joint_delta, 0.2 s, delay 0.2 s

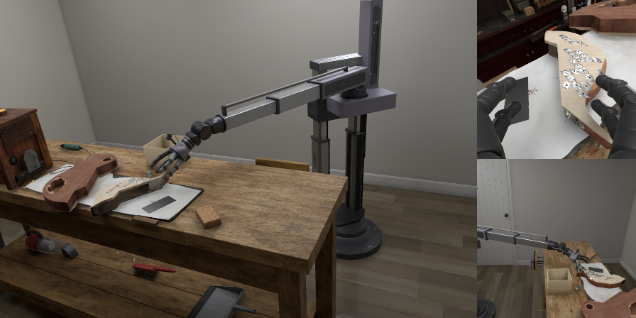R joints 69 285 292 -7 -28 108, 501 -1192 95, 27 -85 -46, -96 -22 -16, 100, tips 18 -58 147, 18 58 146, -18 56 147, -18 -58 146. Torso joints 828. Camera 2010 -1247 785, -88 23 -42, 29 95 -10

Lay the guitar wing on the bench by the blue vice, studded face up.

R497516516394381538488t500503500i500495500m500498500r500505500
